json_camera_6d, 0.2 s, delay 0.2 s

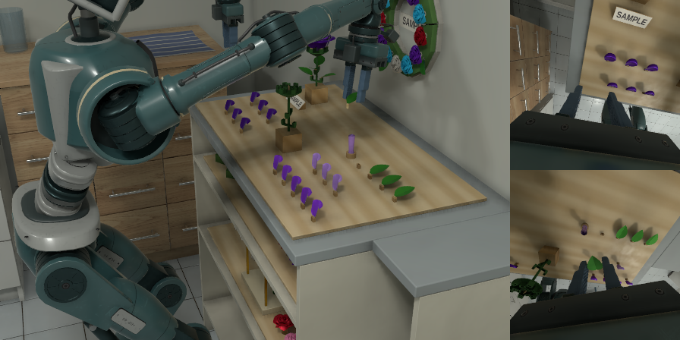R 220 -166 1513, -11 94 32, 72 30 -63, 26. L -67 -340 1861, 2 89 45, 32 42 -85, 46. Base. Camera 713, -2 -89 -45
{"right": {"position": [0.220, -0.166, 1.513], "rotation": [0.689, -0.163, 0.706, 0.717, 0.297, -0.631], "gripper": 0.026}, "left": {"position": [-0.067, -0.340, 1.861], "rotation": [0.947, -0.162, 0.279, 0.322, 0.421, -0.848], "gripper": 0.046}, "base": [0.000, 0.000, 0.000]}

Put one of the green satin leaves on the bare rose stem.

{"right": {"position": [0.135, -0.235, 1.540], "rotation": [0.156, -0.294, 0.943, 0.988, 0.048, -0.148], "gripper": 0.025}, "left": {"position": [-0.067, -0.340, 1.861], "rotation": [0.947, -0.162, 0.279, 0.322, 0.421, -0.848], "gripper": 0.046}, "base": [0.000, 0.000, 0.000]}
